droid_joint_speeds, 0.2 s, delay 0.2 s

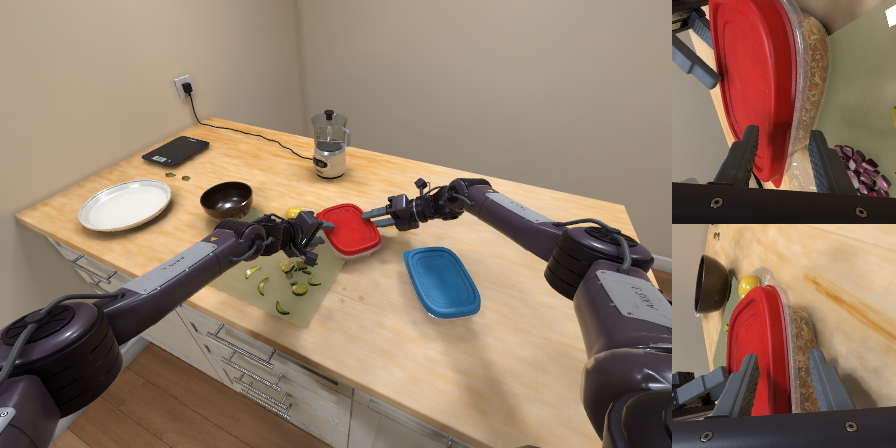R joints 63 51 -73 48 -38 43 -70, 690 -337 55, 53 71 -47, 4 -57 -82, 42. L joints 74 -2 -95 43 -20 10 150, 683 -199 55, 39 -74 -54, -4 58 -82, 42. Torso joints 787. Camera 137 -33 595, 70 -25 -66, -34 -94 0

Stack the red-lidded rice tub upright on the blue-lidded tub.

[0.01, -0.02, -0.01, -0.03, 0.00, 0.01, 0.00, 0.80, 0.01, -0.02, 0.00, -0.03, -0.02, 0.02, 0.00, 0.80, 0.000]
